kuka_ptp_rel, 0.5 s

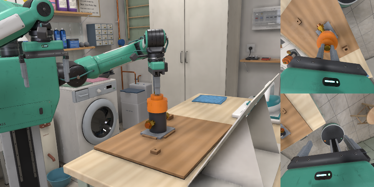R joints 101 6 -63 100 -73 115 -79, 420 61 292, 0 0 -100, 0 -100 0, 110. L joints -7 103 23 115 108 -98 -86, 432 475 194, 0 0 -100, -90 44 0, 21. Torso joints 575. Camera 1206 -100 413, -82 52 -23, 55 84 -5

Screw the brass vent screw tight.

L: PTP_REL {A1 1.00, A2 1.04, A3 0.84, A4 -0.89, A5 1.70, A6 -1.13, A7 -0.21}
L: GRIP(31.6)
